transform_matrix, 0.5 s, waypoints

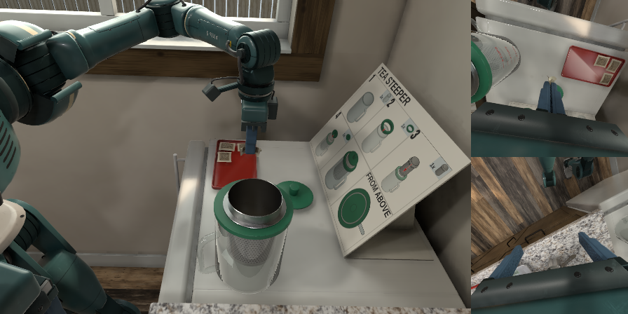R 370 -190 250, 0 0 -100, 0 100 0, 110. L 449 334 177, 0 -1 -100, -26 96 -1, 1. Base. Camera 570 -236 592, -21 77 -61, 96 29 4
right matrix: -1.000 0.000 0.000 0.370 0.000 1.000 0.000 -0.190 0.000 0.000 -1.000 0.250; gripper: 0.110
left matrix: -0.965 -0.264 -0.004 0.449 -0.264 0.965 -0.007 0.334 0.006 -0.005 -1.000 0.177; gripper: 0.001
base: 0.000 0.000 0.000

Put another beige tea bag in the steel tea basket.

left matrix: -0.965 -0.263 -0.004 0.493 -0.263 0.965 -0.011 0.188 0.007 -0.009 -1.000 0.238; gripper: 0.000
